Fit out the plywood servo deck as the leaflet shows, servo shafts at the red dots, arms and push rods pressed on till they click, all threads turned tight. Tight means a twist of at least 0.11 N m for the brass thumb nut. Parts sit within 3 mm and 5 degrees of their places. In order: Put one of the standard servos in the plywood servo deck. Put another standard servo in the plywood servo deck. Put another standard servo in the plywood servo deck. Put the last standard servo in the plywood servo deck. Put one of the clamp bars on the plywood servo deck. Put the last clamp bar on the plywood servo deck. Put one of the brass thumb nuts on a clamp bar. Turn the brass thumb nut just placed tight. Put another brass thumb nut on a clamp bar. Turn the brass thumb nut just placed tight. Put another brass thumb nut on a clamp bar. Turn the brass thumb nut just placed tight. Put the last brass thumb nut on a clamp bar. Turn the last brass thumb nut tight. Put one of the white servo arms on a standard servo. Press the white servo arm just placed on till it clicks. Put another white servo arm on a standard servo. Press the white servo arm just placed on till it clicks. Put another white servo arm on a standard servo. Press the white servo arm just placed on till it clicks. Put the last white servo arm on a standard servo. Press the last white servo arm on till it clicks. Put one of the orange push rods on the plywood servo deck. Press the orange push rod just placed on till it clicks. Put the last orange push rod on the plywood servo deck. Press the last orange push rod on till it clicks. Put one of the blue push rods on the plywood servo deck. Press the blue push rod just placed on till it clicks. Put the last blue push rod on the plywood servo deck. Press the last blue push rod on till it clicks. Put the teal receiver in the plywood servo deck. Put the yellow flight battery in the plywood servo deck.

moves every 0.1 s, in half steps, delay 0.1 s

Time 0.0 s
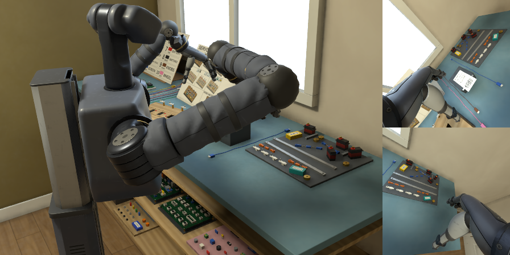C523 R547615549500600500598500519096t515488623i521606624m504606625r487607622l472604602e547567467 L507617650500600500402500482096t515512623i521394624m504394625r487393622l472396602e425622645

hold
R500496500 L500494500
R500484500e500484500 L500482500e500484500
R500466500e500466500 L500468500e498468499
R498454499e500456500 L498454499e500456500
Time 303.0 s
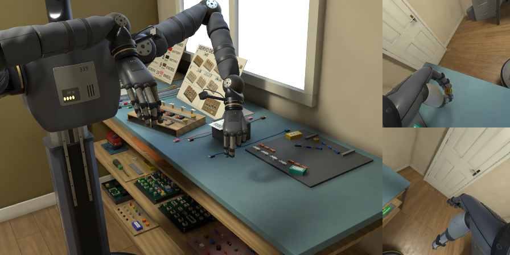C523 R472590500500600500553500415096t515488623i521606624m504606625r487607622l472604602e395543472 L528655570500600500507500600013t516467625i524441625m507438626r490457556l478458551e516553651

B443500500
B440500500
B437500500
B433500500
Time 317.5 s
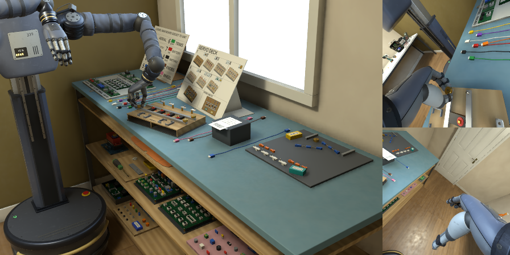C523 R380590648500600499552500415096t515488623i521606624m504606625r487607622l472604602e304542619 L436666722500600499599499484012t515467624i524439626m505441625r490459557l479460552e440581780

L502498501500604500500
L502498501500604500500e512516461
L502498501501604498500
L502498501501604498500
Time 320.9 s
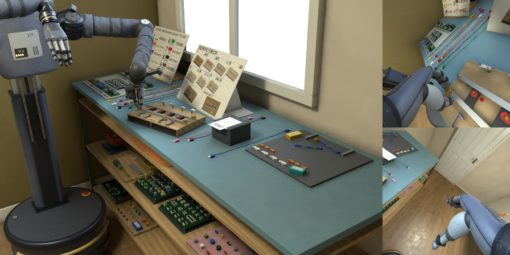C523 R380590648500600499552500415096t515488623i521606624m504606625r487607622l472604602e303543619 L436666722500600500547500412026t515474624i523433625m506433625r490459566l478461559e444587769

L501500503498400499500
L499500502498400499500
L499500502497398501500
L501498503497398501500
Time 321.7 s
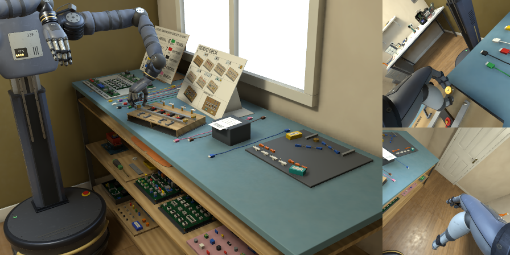C523 R380590648500600499552500415096t515488623i521606624m504606625r487607622l472604602e303543619 L436666722500600501591500541025t515474624i523433625m506433625r490459566l478461559e436575789

L496500502498400499500e461454549
L496500502498404499500
L497500501498428499500
L496502500498454499500
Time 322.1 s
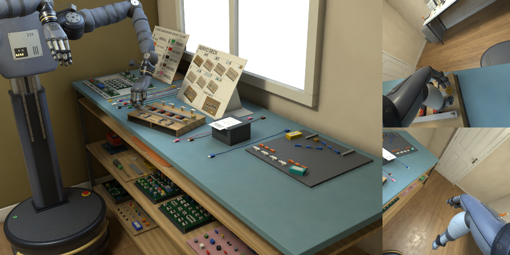C523 R380590648500600499552500415096t515488623i521606624m504606625r487607622l472604602e304542619 L436666722500600501540499592025t515474624i523433625m506433625r490459566l478461559e429565798

L498500496498478499500
hold
hold
hold
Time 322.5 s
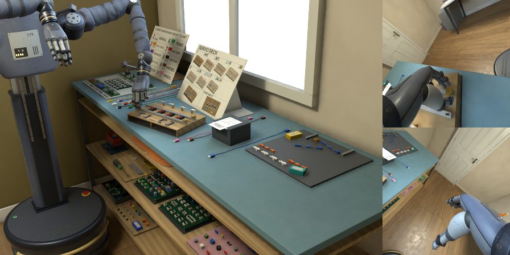C523 R380590648500600499552500415096t515488623i521606624m504606625r487607622l472604602e304542619 L436666722500600500519500598025t515474624i523433625m506433625r490459566l478461559e427562799

hold
L499500502
L499502502
hold
hold
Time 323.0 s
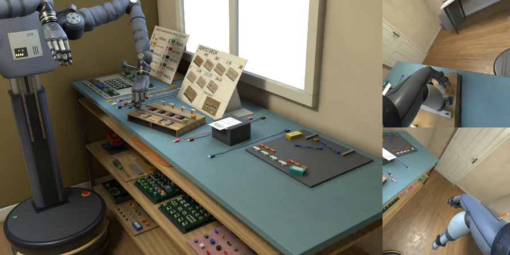C523 R380590648500600499552500415096t515488623i521606624m504606625r487607622l472604602e304542619 L436666722500600500520500598025t515474624i523433625m506433625r490459566l478461559e427562799

hold
Lt500495500i500504500m500505500
L499500502500502500500
L499500502500504500500i500505500
L500498500500504500500t500496500i500505500m500505500
Lt500496500i500505500m500505500
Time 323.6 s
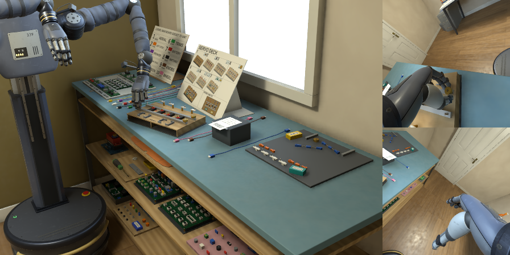C523 R380590648500600499552500415096t515488623i521606624m504606625r487607622l472604602e304542619 L436666722500600500521500598017t515470624i523437625m506437625r490459566l478461559e427562799

L500500500501504498500t500497499i500501499m500501499
Lt501490497i499504498m500503498r500500498l501500498
L500500500500504500500t501483494i499507497m499506496r500500497
L500500500500510500500t501483494i499508497m499508496l501500497
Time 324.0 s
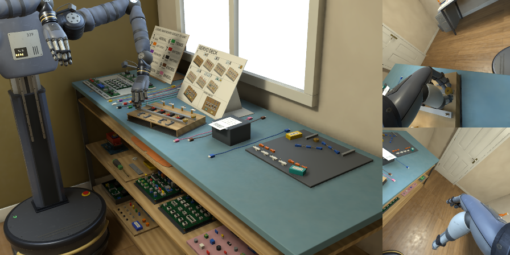C523 R380590648500600499552500415096t515488623i521606624m504606625r487607622l472604602e304542619 L436666722501600500523500597015t515469624i524438625m506438625r490459566l479461559e428563799

L500498500500524500500t501483494i499509497r500500497
L498498499500558500500m500508497r500500497l501500498
L498500499500590500500l500500498
L498498499500606500500r500500497l500500498
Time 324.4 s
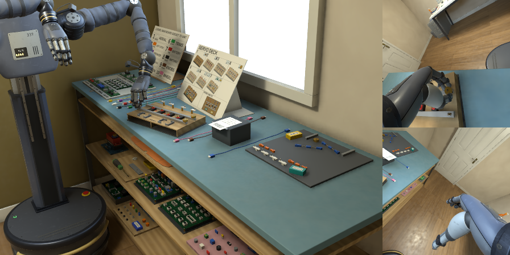C523 R380590648500600499552500415096t515488623i521606624m504606625r487607622l472604602e304542619 L436666722501600500544499590012t515467624i524439625m506439624r490460562l479461556e429565798

L498498499502610501500l500500498
L498498499502610501500
L497498501502610501500r500499497l500499498
L499498502502610501500
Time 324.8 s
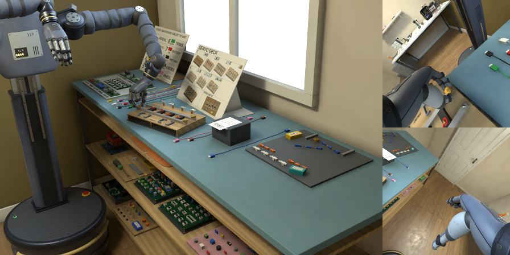C523 R381590648500600499552500415096t515488623i521606624m504606625r487607622l472604602e303542619 L436666722500600499595500531012t515467624i524439625m506440624r490460559l479461554e437575788

L499498502501610498500
L499498502501610498500
L499498502501610498500m500507497r500499499l500499499e518524448
L499498502503608499500
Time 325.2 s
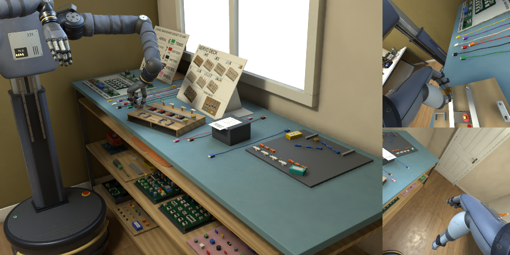C523 R381590648500600499552500415096t515488623i521606624m504606625r487607622l472604602e303542619 L436666722500600498588499452012t515467624i524440625m506439625r490459557l478460552e442585776

L499498502503608499500
L501498503501608498500
L501498503500608500500
L501498503501608498500
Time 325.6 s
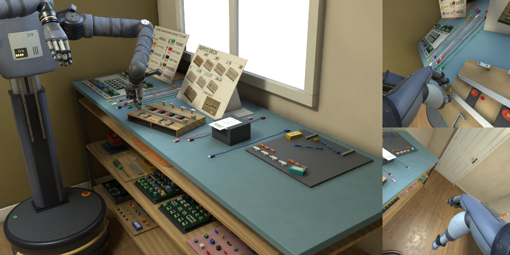C523 R380590648500600500552500415096t515488623i521606624m504606625r487607622l472604602e303542619 L436666722499600499525499403012t514467624i524440625m506439625r490458556l478459551e444588768

L501498503501610498500t504483494r500499499l500499500
L501498503500610500500
L502498501500608500500
L502498501500608500500
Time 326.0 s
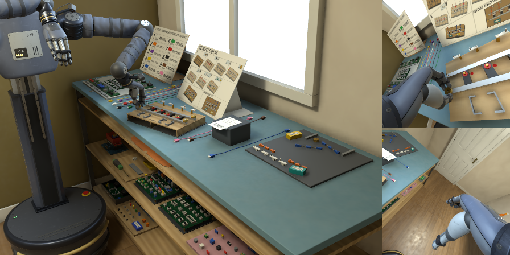C523 R380590648500600500552500415096t515488623i521606624m504606625r487607622l472604602e303542619 L435666722499600500447499415012t515468624i524440625m506440624r490457556l478458551e444588770

L502498501498604499500
L502498501498578499500
L502498501498548499500
L503498499500522500500
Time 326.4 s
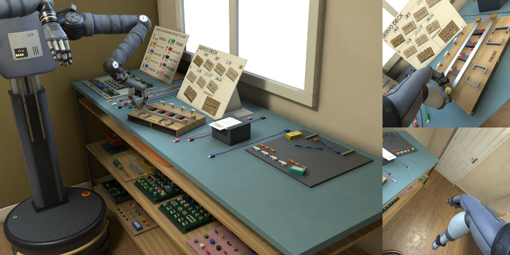C523 R380590648500600499552500415096t515488623i521606624m504606625r487607622l472604602e303543619 L435666722499600501404500471012t516468624i524440625m506440624r490457556l478458551e440583780

hold
Lt500482494i498508498m500505498
hold
Lt500486496i498506499m500504499
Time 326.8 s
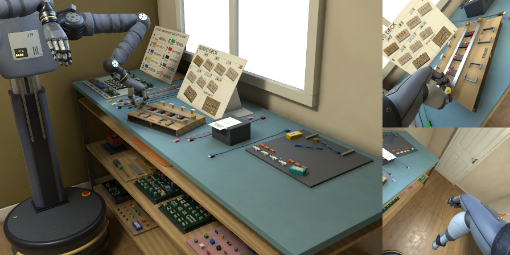C523 R380590648500600499552500415096t515488623i521606624m504606625r487607622l472604602e303543619 L435666722500600502402500481012t516468624i524440625m506440624r490457556l478458551e439582782

Lt501495499i500502499m500502499
L500498500497494501500t501501500i500499500m500500499
L500498500497484501500t501502499i501498499m500498499
L500498500500468500500t501503500i500497500m500497500
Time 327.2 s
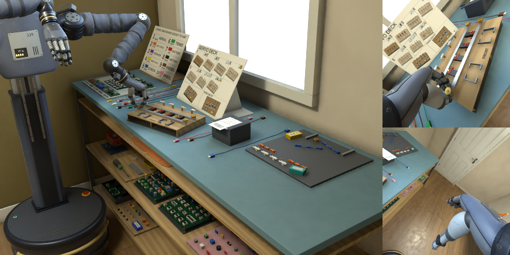C523 R380590648500600499552500415096t515488623i521606624m504606625r487607622l472604602e303542619 L436666722500600501402500480014t516469624i524439625m506440625r490457556l478458551e439581782

L501500498500440500500t501503500i500496500m500496500
L499500497500414500500i500497500e521526442
L499500497500400500500t500501500m500497500r500500501l500500501
L501500498500398500500t499501500i500498500r500502504l501502503
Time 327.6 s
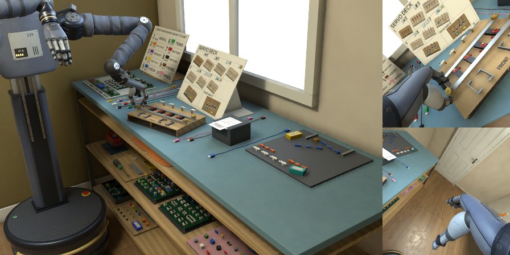C523 R380590648500600499552500415096t515488623i521606624m504606625r487607622l472604602e303543619 L436666722500600500418500442022t517473624i524435625m506436624r490457556l478458551e442586775

L499500502502398501500m500498501r500501504l501502506
L499500502502398501500r500502507l500501503
L500500500499398502500l501502503
L500500500499400502500t499500500r500500504l501501503
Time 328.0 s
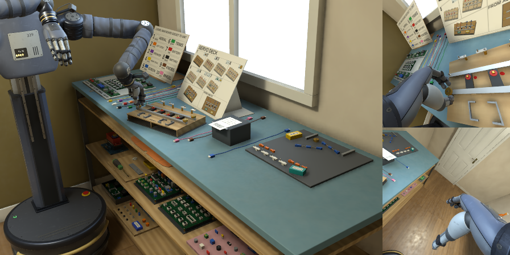C523 R380590648500600499552500415096t515488623i521606624m504606625r487607622l472604602e303543619 L436666722500600500480500402024t516473624i524434625m506433625r490459560l478460556e444589767

L502500501500400500500i500499500r500500502
L502500501500400500500r500500502l500500502
L500500500500398500500l500500502
L499498502500398500500l500500501
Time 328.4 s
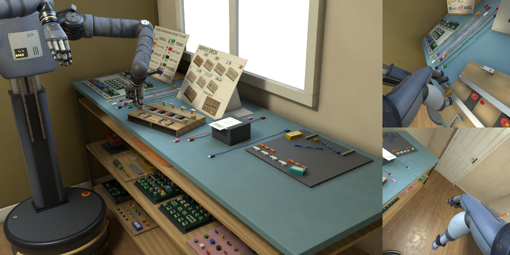C523 R380590648500600499552500415096t515488623i521606624m504606625r487607622l472604602e303543619 L436666722500600500553500415025t515473624i524433625m506433625r490460565l479461558e443588770

L501500503498400499500
L502500501498400499500
L499500502497400501500
L499500502497400501500
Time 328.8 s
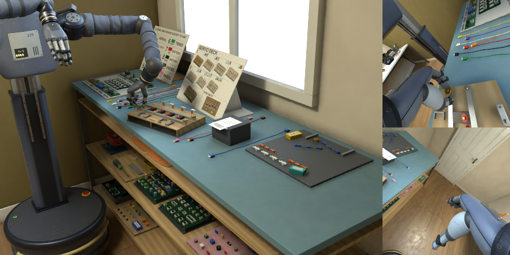C523 R380590648500600499552500415096t515488623i521606624m504606625r487607622l472604602e303543619 L436666722501600500597500474025t515473624i524433625m506433625r490460566l479461559e441583779

L500500504498400499500
L498500503500400500500
L496500502498400499500e463454557
L497500501498400499500
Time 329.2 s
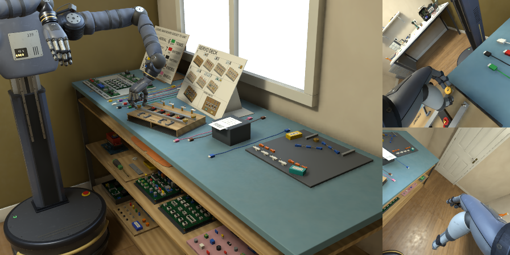C523 R380590648500600499552500415096t515488623i521606624m504606625r487607622l472604602e303543619 L436666722500600500588500547025t515473624i524433625m506433625r490460566l479461559e435573790

L497500501498398499500
L498500503498404499500
L496500502498428499500
L496500500498454499500
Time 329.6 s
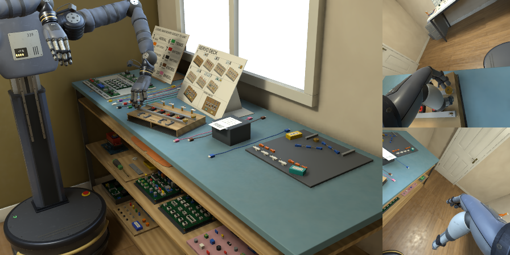C523 R380590648500600499552500415096t515488623i521606624m504606625r487607622l472604602e303543619 L436666722500600501541499591025t515473624i524433625m506433625r490460566l479461559e428564799

L497502498500478500500
hold
L498500499
hold
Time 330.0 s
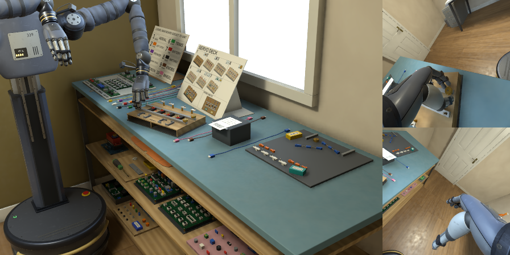C523 R380590648500600499552500415096t515488623i521606624m504606625r487607622l472604602e303543619 L436666722500600500512500599025t515473624i524433625m506433625r490460566l479461559e427561798

Lt500496500i500503500m500504500
Li500504500m500505500
L500500500500504500500t500496500m500505500
Lt500496500i500504500m500505500
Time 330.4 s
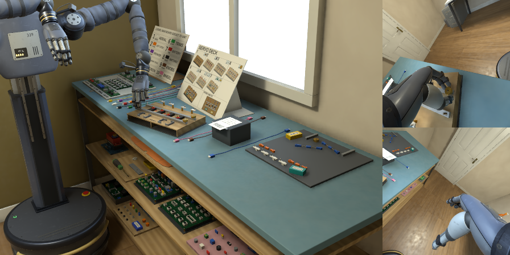C523 R380590648500600499552500415096t515488623i521606624m504606625r487607622l472604602e303542619 L436666722500600500513500599019t515471624i524436625m506437625r490460566l479461559e427561798

L500500500500504500500t500501500i500504500m500505500
Li500504500m500501500
L500500500500504500500t500498499i499500500m500501499
Lt501490498i499502499m500504498r500500499l500500499
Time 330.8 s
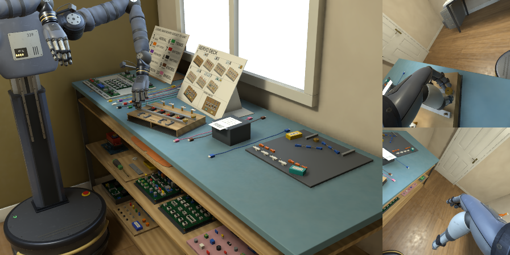C523 R380590648500600499552500415096t515488623i521606624m504606625r487607622l472604602e303542619 L436666722500600500516500599017t515471624i524439625m506439626r490460566l479461559e427561799

L500500500500504500500t501484496i498505498m500508497r500500497l500500497
L500500500500510500500t501487497i499506498m500507497l501500497
L500498500500522500500i499507498m500507497r500500497
L498500499500554500500t501488497r500500497l501499498
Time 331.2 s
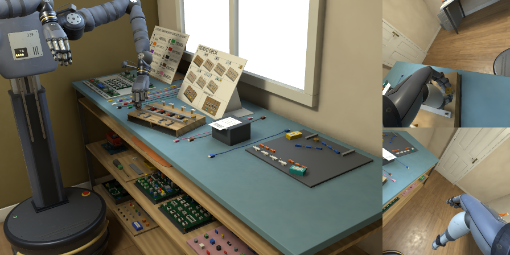C523 R380590648500600499552500415096t515488623i521606624m504606625r487607622l472604602e303543619 L436666722500600500522500598013t515468624i523438625m506440625r490460563l479461557e428562799

L498500499500584500500l500500498
L499500502500598500500t500486496i499507498m499507497r500500497l500500498
L499500502500602500500t501484495i499508498m499508497r500500497l500500498
L499500502500602500500t501483494i499509497m500509496l500499498
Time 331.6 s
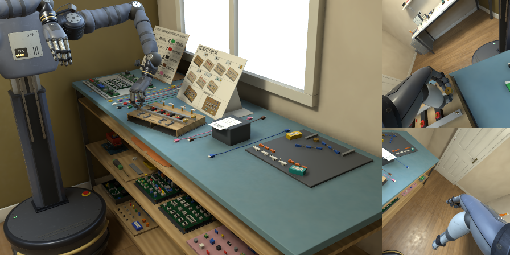C523 R381590648500600499552500415096t515488623i521606624m504606625r487607622l472604602e303542619 L436666722501600500574500567013t515468624i524438625m506440625r491460560l479461554e432569795

L499500502500602500500r499499498l500499498
L499500502502600501500i498509497r499499498l500499498
L499498502503600499500
L499498502503600499500
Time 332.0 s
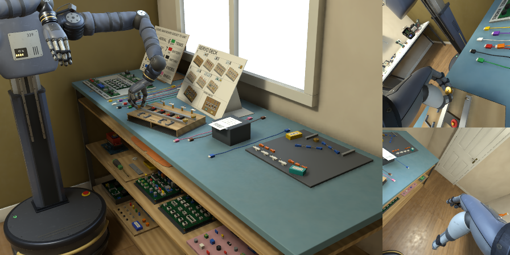C523 R380590648500600499552500415096t515488623i521606624m504606625r487607622l472604602e303542619 L436666722500600499600500498013t515468624i524439625m507441625r490459557l479459552e439579784

L501500503503600499500r500499499l500499499e520528447
L501500503500602500500
L501498503500602500500
L501498503501600498500
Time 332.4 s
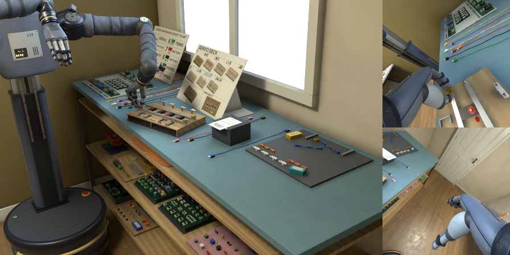C523 R380590648500600499552500415096t515488623i521606624m504606625r487607622l472604602e303543619 L436666722499600498571499430013t515468624i523439625m507440625r490458556l478458551e443585773

L502500501501600498500
L502500501501600498500
L502498501501600498500
L502498501501600498500
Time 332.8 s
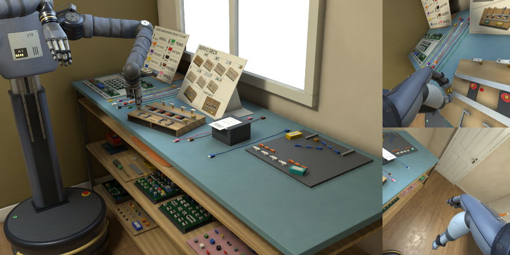C523 R380590648500600499552500415096t515488623i521606624m504606625r487607622l472604602e303543619 L435666722499600499504499400013t515468624i523439625m507441625r490458556l478458551e444589768

L502500501500600500500
L502500501500600500500e495486523
L502498501500600500500
L503498499500600500500
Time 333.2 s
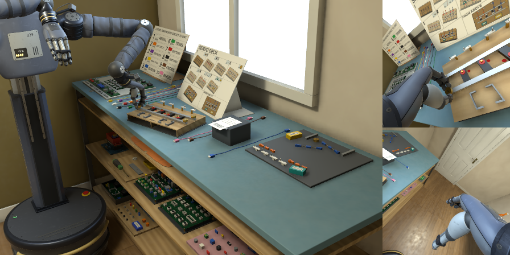C523 R380590648500600499552500415096t515488623i521606624m504606625r487607622l472604602e303543619 L435666722499600500443500418013t515469624i523439625m507441625r490458556l478458551e443588770

L503498499498596499500
L500498500498574499500
L500498500498546499500t501481494i499507498m499507497r500499500
L501498498500522500500
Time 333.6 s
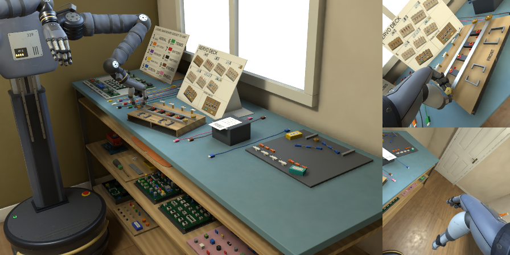C523 R380590648500600499552500415096t515488623i521606624m504606625r487607622l472604602e303543619 L436666722500600501403500475013t515469624i523439625m507441625r490458556l478458551e440583780

hold
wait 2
Lt501486496i499506498m500506498
L500498500498494499500t500495499i500502499m500502499
L500496500498484499500t500501500i500499500m500499500
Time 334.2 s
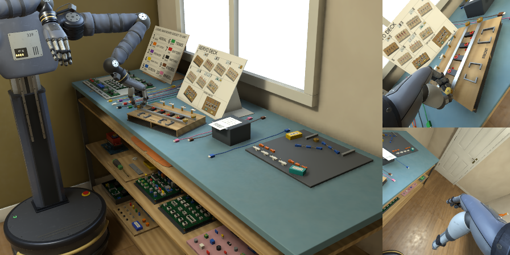C523 R380590648500600499552500415096t515488623i521606624m504606625r487607622l472604602e303543619 L435666722500600501402500481013t515468624i524439625m506441625r490457556l478458551e439581783

L499498497500470500500t500502500i500498500m500498500
L501498498500438500500t500503500i500496500m500497500
L501500498499406502500t500503500i500495500m500496500
L501500498500392500500t500503499m500494499r500501502l500501504e519522441
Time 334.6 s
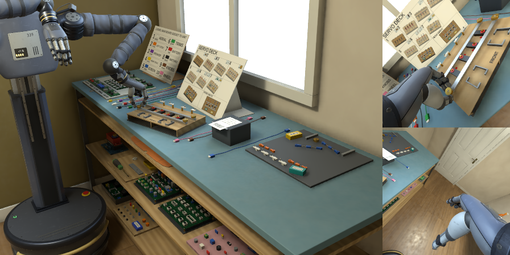C523 R380590648500600499552500415096t515488623i521606624m504606625r487607622l472604602e303542619 L436666722500600500410500457019t515472625i524437625m506439626r490457556l478458551e441584778

L499500497502390501500t500502500m500495500r500502506l500501503
L498500499502390501500t500501500m500497500r500501504l501502506
L499500502502390501500r500501503l500500503
L499500502500390500500t500499500r500500502l500500503
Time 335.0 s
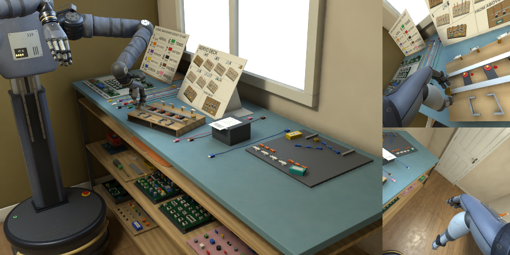C523 R380590648500600499552500415096t515488623i521606624m504606625r487607622l472604602e303542619 L436666722500600500468500405026t515474624i524433625m506433625r490459561l478460554e444588768

L500500500500390500500l500500502
L502500501499390502500r500500502
L502500501499390502500r500500502
L499500502500392500500r500500502l501500501
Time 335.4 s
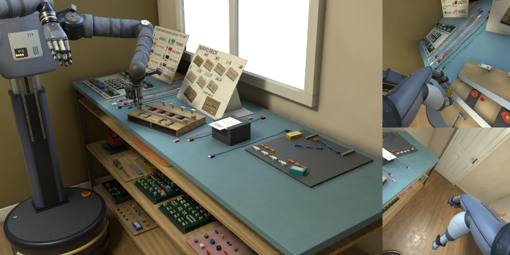C523 R380590648500600499552500415096t515488623i521606624m504606625r487607622l472604602e303542619 L436666722500600500547500412025t515474624i524433625m506433625r490459563l478460558e444588769

L499500502500392500500r500500502
L501500503498390499500r500500502
L502498501498390499500l500501501
L500498500497392501500
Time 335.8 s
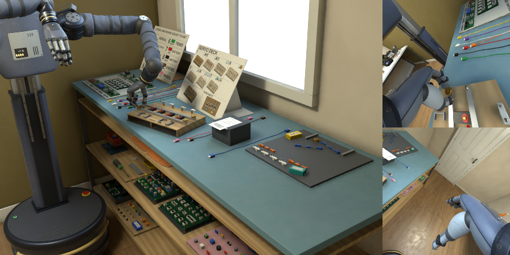C523 R380590648500600499552500415096t515488623i521606624m504606625r487607622l472604602e303543619 L436666722500600500596500473025t515474624i524433625m506433625r490459565l479460559e441583779

L499500502497392501500
L498500503498392499500e464448563
L498500503498390499500
L499500502498390499500
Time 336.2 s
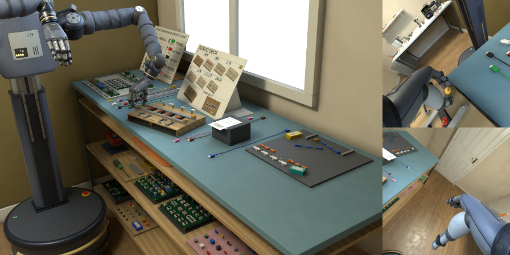C523 R380590648500600500552500415096t515488623i521606624m504606625r487607622l472604602e303543619 L436666722500600501586500551025t515474624i524433625m506433625r490459566l479461560e435573791

L498500503498396499500
L497500501498422499500e473464528
L497500498498452499500
L497500498498478499500
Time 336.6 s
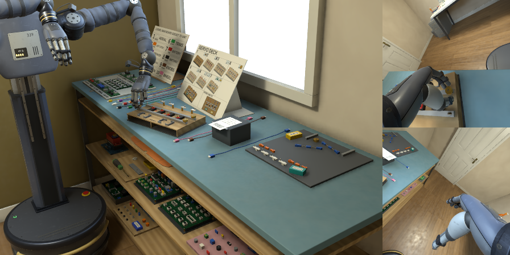C523 R380590648500600499552500415096t515488623i521606624m504606625r487607622l472604602e303542619 L436666722500600500535500594025t515474624i524433625m506433625r490459566l479461560e428564799

L497502501
hold
hold
Lt500496500i500504500m500504500
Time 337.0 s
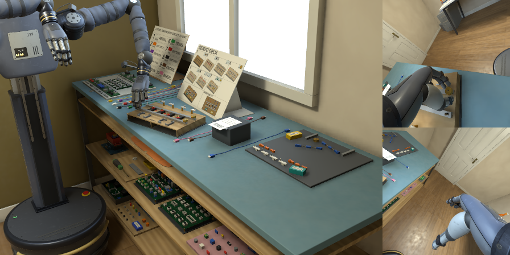C523 R380590648500600499552500415096t515488623i521606624m504606625r487607622l472604602e304542619 L436666722500600500521500598025t515474624i524433625m506433625r490459566l479461560e427562799

Lt500495500i500505500m500505500
Lt500495500i500505500m500505500
Lt500496500i500505500m500505500
Lt500501500i500505500m500505500
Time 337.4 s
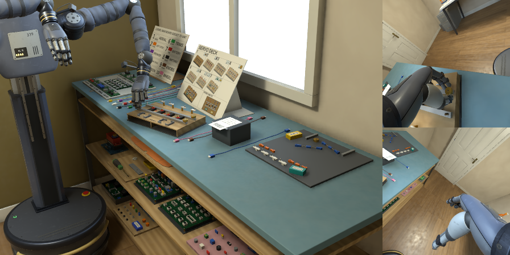C523 R380590648500600499552500415096t515488623i521606624m504606625r487607622l472604602e304542619 L436666722500600500521500598016t515470625i524438626m506438626r490459566l479461560e427562799

Lt500499500i500501500m500501500
Lt501490497i499503498m500504497r500500499l500500499
Lt502481494i498507497m500507496r500500497l501500497
L500500500500502500500t502476491i498510496m500510495
L500498500500514500500r500500497
L500498500501532498500i499511496m499510495r500500497l501499497
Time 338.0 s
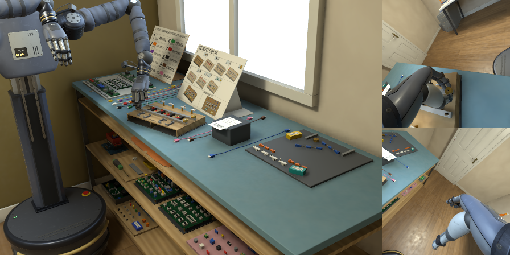C523 R380590648500600499552500415096t515488623i521606624m504606625r487607622l472604602e304542619 L436666722500600500522500598013t516468624i523439625m506439625r490459564l479461557e427563799

L500500500501562498500m499511495
L498500499500588500500t501479493r500500497
L498498499502602501500m500510496r500500497l500500498
L500498500502604501500
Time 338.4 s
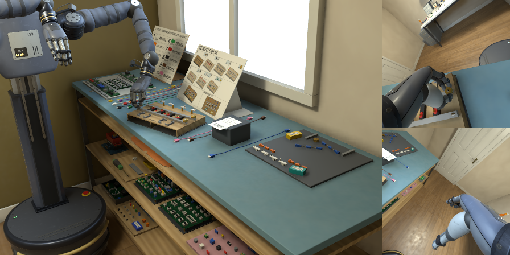C523 R380590648500600499552500415096t515488623i521606624m504606625r487607622l472604602e304542619 L436666722501600499560500580012t515467624i525440625m506440625r490459561l479460554e431568796

L500500500502604501500t503479492r500499497l500500498
L497500501500604500500
L497498501500604500500
L499498502503604499500r499499499l500499499
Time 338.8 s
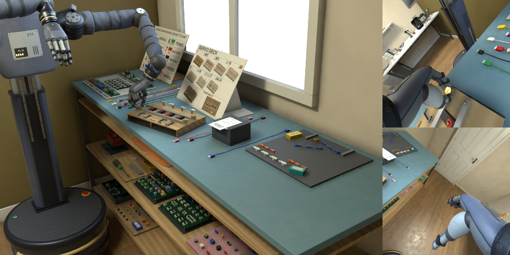C523 R380590648500600499552500415096t515488623i521606624m504606625r487607622l472604602e303542619 L436666722500600499599500515012t515467624i525440625m506440625r490459557l479460552e438577785

L499500502503604499500
L499500502501604498500
L501498503501604498500e514522454
L501498503501604498500i497510497r500499499l500499499
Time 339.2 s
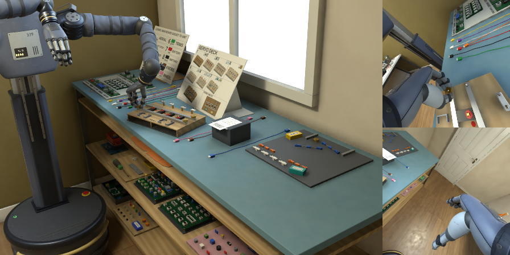C523 R380590648500600499552500415096t515488623i521606624m504606625r487607622l472604602e303542619 L436666722500600499581499442012t516467624i525440625m506440625r490458557l479459551e442585774

L501498503503604499500
L501500503503604499500
L502500501500602500500t498482494i498509497m500507497
L502500501500598500500t497480492i499510496m500508496
